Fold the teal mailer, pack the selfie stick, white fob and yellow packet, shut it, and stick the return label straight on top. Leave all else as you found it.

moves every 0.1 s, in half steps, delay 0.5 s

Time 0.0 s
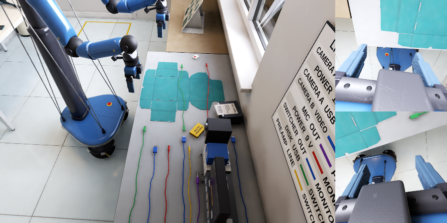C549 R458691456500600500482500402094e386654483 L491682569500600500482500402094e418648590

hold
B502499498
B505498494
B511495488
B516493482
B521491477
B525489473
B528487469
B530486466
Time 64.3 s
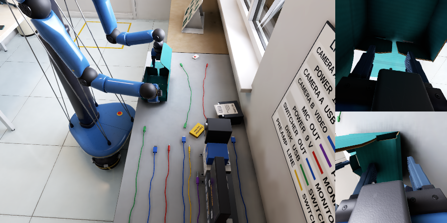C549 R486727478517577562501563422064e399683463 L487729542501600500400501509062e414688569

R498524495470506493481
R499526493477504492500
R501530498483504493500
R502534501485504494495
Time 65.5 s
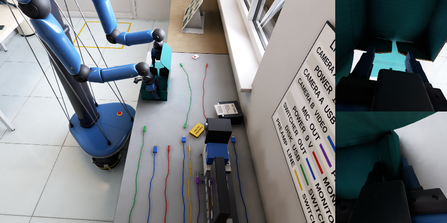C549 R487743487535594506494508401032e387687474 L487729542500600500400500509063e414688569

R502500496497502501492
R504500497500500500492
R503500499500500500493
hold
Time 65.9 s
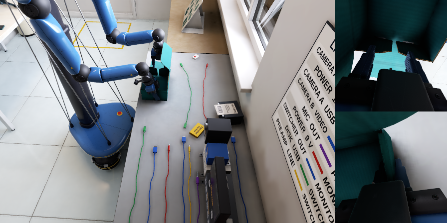C549 R486744485535594498491501400016e387687474 L487729542501600500400500509063e414688569

hold
hold
hold
hold
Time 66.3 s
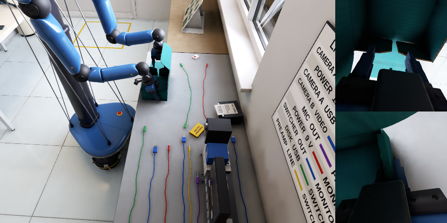C549 R486744485534594498491501400014e387687475 L487729542501600500400501509062e414688569

hold
hold
hold
hold
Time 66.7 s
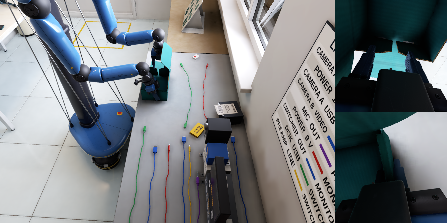C549 R486744485534594497491500400013e387687475 L487729542501600500400501509062e414688569

L496518503500500500494
R503500499
R505508498501502494500
R507514499500500488506
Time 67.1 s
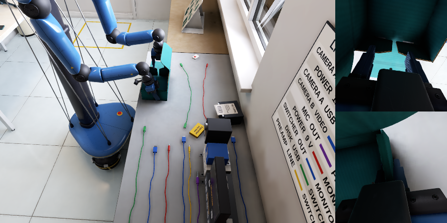C549 R486744485534594497491500400013e387687475 L487729542501600500400501509062e414688569

R507518499500500484500
R508522498500500484500
R508526498500500484500
R507530499500500484500
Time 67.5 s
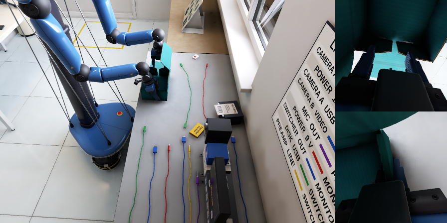C549 R486744485535594497491500400013e387687475 L487729542500600500400500509057e414688569

R507532499500500484500
R505536498499500486500
R505536498500500488500
R503534499
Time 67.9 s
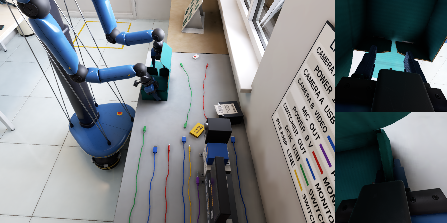C549 R487744484543590497491500400014e384687474 L487729542501600500400501509057e414688569

R501528498501500494500
R501518498500500496490
R501512498 L499516502
R502508501
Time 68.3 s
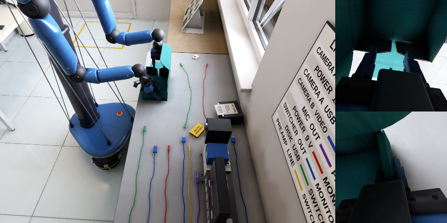C549 R488744484548588496491500400014e382688474 L487729542501600500400501509056e414688569

R502506501
hold
hold
L499516502
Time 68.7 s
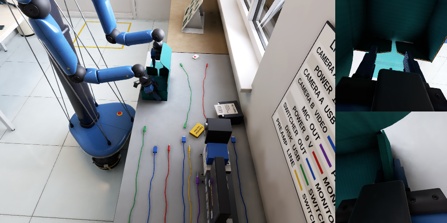C549 R488744484548587496491501400014e382688474 L487729542501600500400501509055e414688570

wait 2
L500496516500500496500
L501478535500500488500
L503478557498500483500
L505486574496496482488
L506496567487478495500
L506504551476458510477
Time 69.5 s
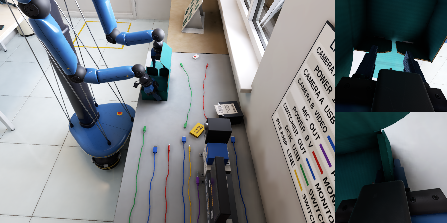C549 R488744484548587496491500400014e382688474 L487729542501600500400501509055e414688570

L509508542471450516500
L512508541470450518467
L509506542470450518500
R501506498500500496500 L509506542470450518487
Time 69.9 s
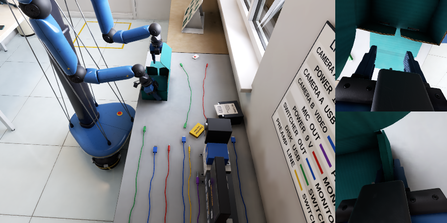C549 R488744484549587496491501400014e381688474 L487725553512599498401512508056e406689573

R501504498505500496500 L509508542470450518500
R501502498507500495500 L511508542472452519497
R501502498510500494500 L512510545473452524500
R498500499511500497500 L511512547474454527500
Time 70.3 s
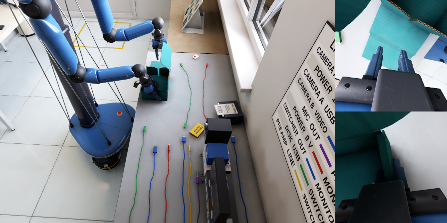C549 R489744484548587496491501400014e381688474 L489726564505598480404500472026e408689574

R498500499511500497500 L511514547473454529500
R498498499509500496500 L511514547475454530497
R500500500505500498500 L510516544475454530500
R500500500 L510520540477456529500
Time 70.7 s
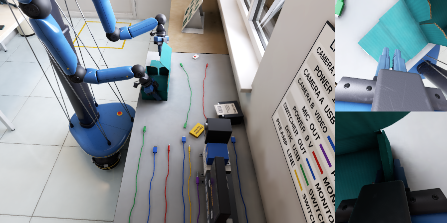C549 R489744484549587498491503400014e381688474 L491728573504591460422477441010e413688577

L507538529486468526500
L503554515492482523500
L498556492497492519500
L495546472500498512500
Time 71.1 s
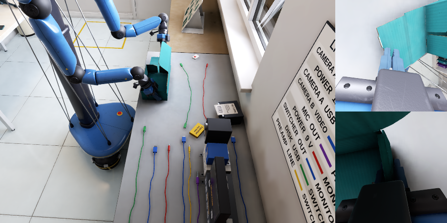C549 R489743484551586505491511401014e379688473 L494731585503580440460446426005e422686584

L494528460502500505500
L495510459
R500504500496500500500 L497500473
R499506502488500500500 L499496490500500500518
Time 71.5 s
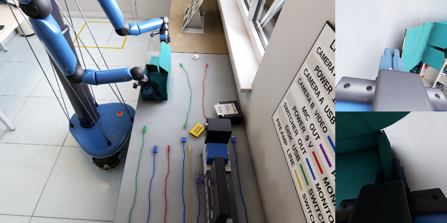C549 R489743484551586505491511401014e379688473 L495739590502574433486434427005e426685588

R499508502485498499500 L501484498501500498500
R499510502487498500500 L502472496501500498538
R499510502492498498500 L501466494
L501464489499500497540
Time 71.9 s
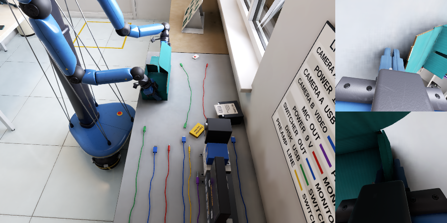C549 R489743484551586505491512401014e379688473 L494746583498574433490433426005e426685586

L500464484499500497526
L499466477500500500513
L499464461500502500500
L497462443499502497500
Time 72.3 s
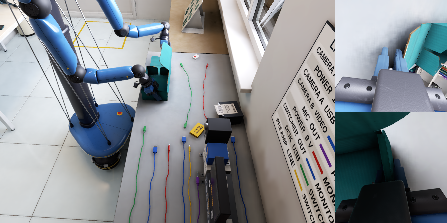C549 R489744484549587497491502400014e381688474 L494742581499574433490434426022e424686585

L495468429497500496500
L494476419500500496500
L494490415501500494500
L493502417503500495500
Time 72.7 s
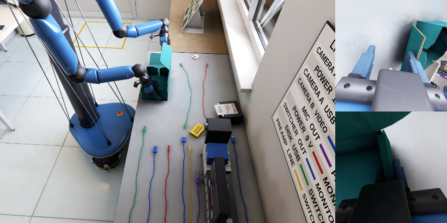C549 R489744484548587496491501400014e382688474 L494734578500574433489434426063e422686583

R500508500500500496500 L495504426505498496500
L496500436508498493500
L497504443518498492500
L497510446529496489500
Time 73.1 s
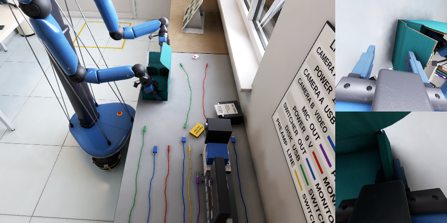C549 R489744484548588496491501400014e382688474 L493727563501574433487434426063e416688578

L496516450536494488500
L496520461538492489483
R500506500 L497522485534492487500
L499524506527494488481
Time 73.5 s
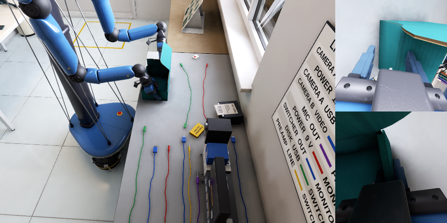C549 R489744484548588496491501400014e382688474 L492727547505577437485438423063e410689575

L498528508520496488500
L498530504516496491491
L500534500514496492497
L500540500516496491500
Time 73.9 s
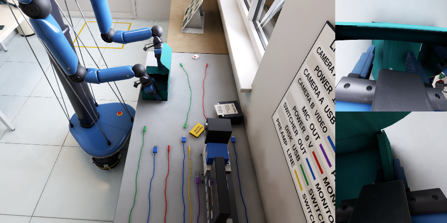C549 R489744484548588496491500400014e382688474 L491730537514590458484461409064e404689574

L502544501519494490500
L504542502518494492487
L504526509515496494500
L502512508510496499490
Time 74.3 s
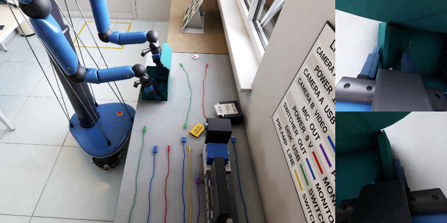C549 R489744484548588496491500400014e382688474 L491735538524594475486478404044e400689574

L502508513509496500490
L504506518509496500490
L502506517509498500490
L502508513509498500490
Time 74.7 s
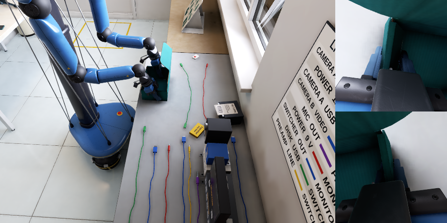C549 R488744484548588496491500400014e382688474 L491743539533594489489493401032e398689576

L502508508507500499490
L502508505506500501490
L503508504506500501491
L501508503504500500492
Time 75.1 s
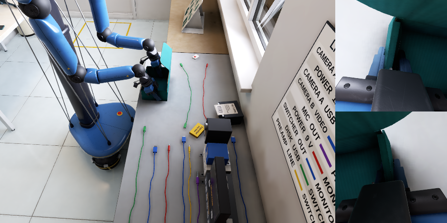C549 R488744484548588496491500400014e382688474 L491743540534594494491496400025e398689576

L501508503502500501492
L502508501502500501493
L503508499502500501493
L501508498502500501494
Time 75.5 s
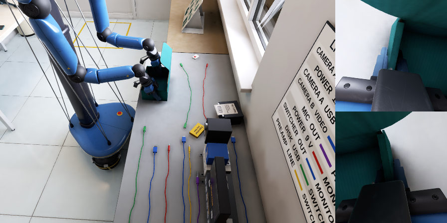C549 R488744484548588496491500400014e382688474 L491743541534594496492499400016e398689576

L503510499500500500494
L508516498498502495500
L514524499499504490506
L516528500499504486500
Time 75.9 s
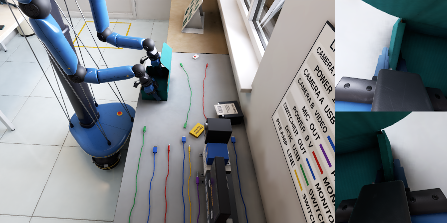C549 R488744484548588496491500400014e382688474 L491743542534594497492500400013e398689576

L514530499497502485500
L513534500497500485504
L511532501498502487506
L509534500499502490504
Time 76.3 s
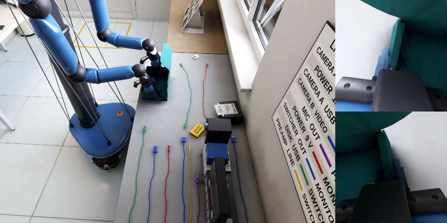C549 R488744484548588496491500400014e382688474 L492743542535594497491500400013e398689576

L509536500498502487500
hold
L508534502
L506528501499502493500
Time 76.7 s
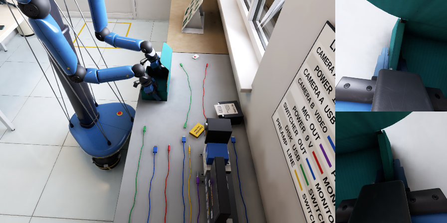C549 R488744484548588496490500400014e382688474 L494744541545589496490500400014e395689577

L506518501498502495490
L506512501
L506508501
L506506501
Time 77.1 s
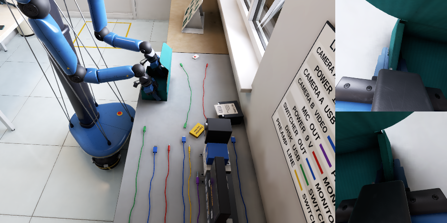C549 R488744484548588496490500400014e382688474 L494744541548588496490500400014e395689577

R504506502
hold
hold
R504506502501498494510 L506506501500502496510
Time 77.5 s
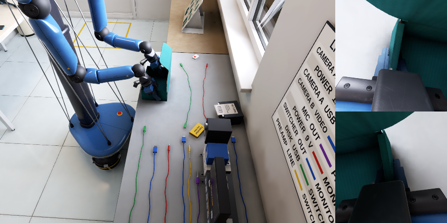C549 R488744484548588496490500400014e382688474 L494744541548588496490500400013e394689578

R504506502501498494508 L506506501500502496508
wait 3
L504508500
R502508501499498497521 L504510500499500497520
hold
L504508500
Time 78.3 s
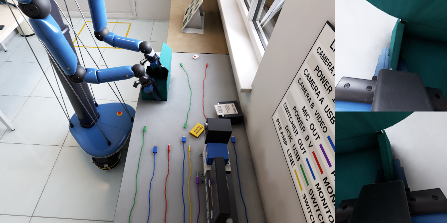C549 R488743484549587496490501400023e381688474 L494744541548588495490500400021e394689578

hold
hold
hold
hold
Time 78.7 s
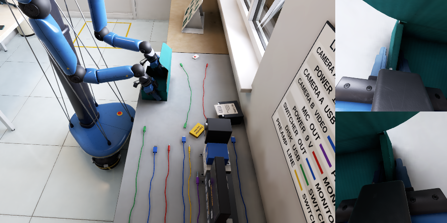C549 R488743485549587496491501400022e381688474 L494743541549587495490500400021e394689578

hold
hold
hold
R498496499499502502500 L502496501501502503500
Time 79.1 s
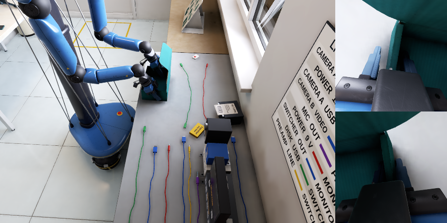C549 R489743485550587497492501400022e381688474 L494743541549587495490500400041e393689578

R495474497500504504500 L498470499501502507500
R492444498501504510500 L495436497501500510500
R485420499501504514497 L484410500501500514500
R482416499501502514497 L474408518500502516500
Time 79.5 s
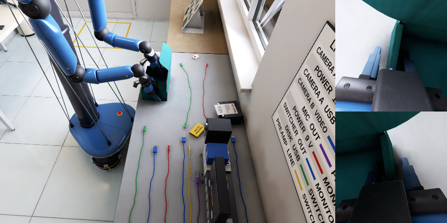C549 R489743485550587497492501400043e381688474 L494743541549587495490500401041e393689578

R484434500500500512500 L463424546501506514500
R490458501501500507500 L459438571502512513500
R497482501 L460450585504518514500
L463454589504522514500
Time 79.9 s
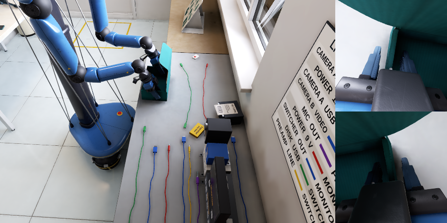C549 R487735484544590496489501401043e382688474 L493734541544590496489501401041e395689577

L463452585502520513500
L466458570503516511500
L475470550503510506500
L485484528
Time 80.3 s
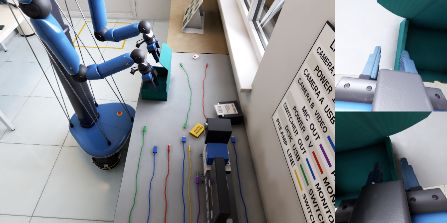C549 R484722484538592496489501401040e385687474 L485718552534594494483500402041e393689577

L493494512501502503500
hold
L500500500500500500500
hold
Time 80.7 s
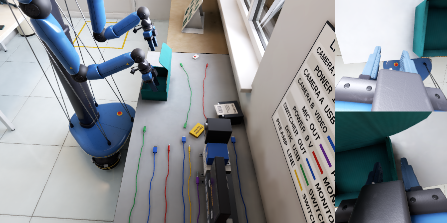C549 R484722484538592496489501401040e385687474 L478708569525596492469500405041e392688574

hold
hold
hold
hold
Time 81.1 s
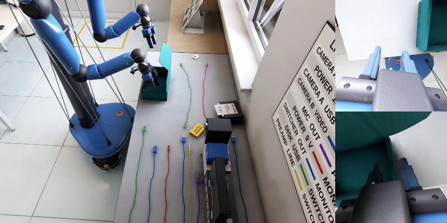C549 R484722484538592496489501401040e385687474 L477707571524597492468500405041e393689574

hold
B500499502
L498498499 B500495504
B501488508
B501482513
B501476517
B501470521
B501465525
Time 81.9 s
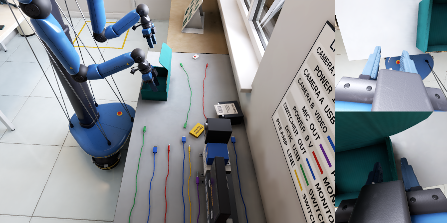C549 R484722484538592496489501401040e385687474 L476707571524597492469500405041e392689574

B502460529
L500500500 B502456531
B503451535
B503447538
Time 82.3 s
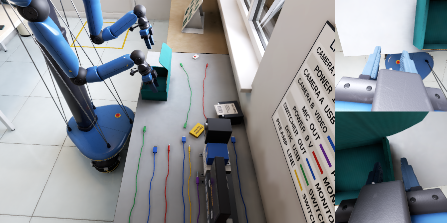C549 R484722481538592498493501400040e386687468 L472707568525597493473500404041e389689568

B504444540
B504442542
B504439544
B504437545
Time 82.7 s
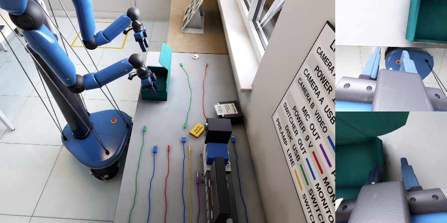C549 R483722474538592502504501400040e387687449 L462707558525597495483500401041e379689548

B504436546
B504435547
B504434547
R500500500499500502500 B505434546
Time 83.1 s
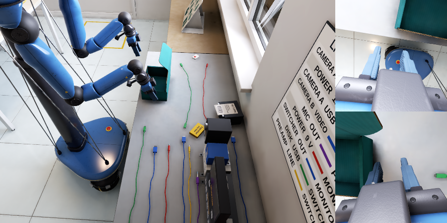C549 R483722464538592507517501401040e391687427 L452707545526597499496500400041e370689524

B505436546
B504438545
B504440543
B503443541
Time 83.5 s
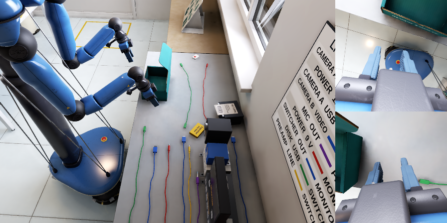C549 R485722454536592512529501404040e397687409 L443707531526597502508500400041e365689503

B503446539
B503449537
B503453533
B502458530
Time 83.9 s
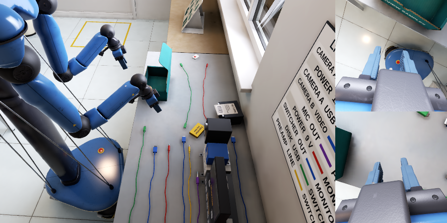C549 R488722444534593516542501409040e407687387 L436707514525597506522500403041e363689476

B502463527
B501468523
B501473519
B501479515
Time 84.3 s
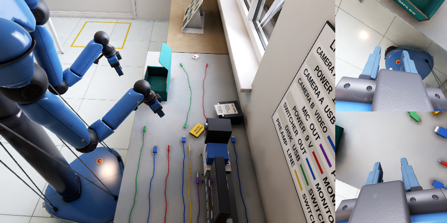C549 R492722435531593521553501415040e421687366 L431707498524597509535500406041e364688447

B501485511
B500491507
hold
hold
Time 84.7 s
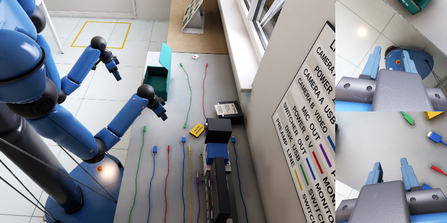C549 R494722431530593523559501419040e428687358 L430707489523597511541500409041e366688436

hold
hold
hold
R501500494
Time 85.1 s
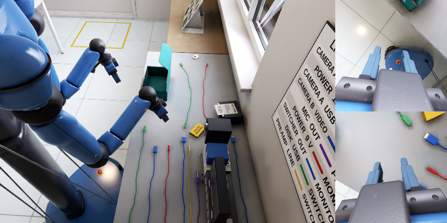C549 R496722429529593523561501421040e432687353 L429707486523597511544500410041e367689429

R502502476499502502500
R504506452498506504503
R507510420499508506500
R511510397499512506504
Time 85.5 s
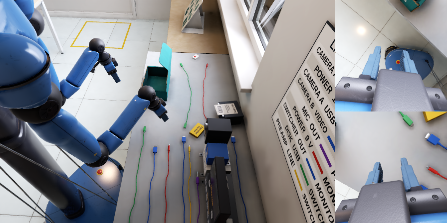C549 R495722430529593523561500421040e432687354 L429707486523597511544500410041e367689429

R510510385497512505500
R508510381496512507500
R505510382496514507500
R505510382496514507503
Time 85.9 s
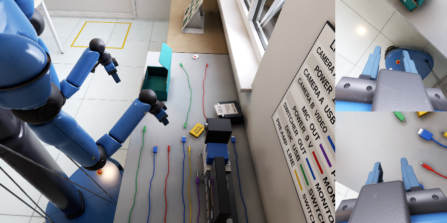C549 R496723422528593522559501419040e430688351 L429707486523597511544500410041e367689429

R503508381495512509500
R503506381496512507500
R503504383496512507500
R501504382496514507500
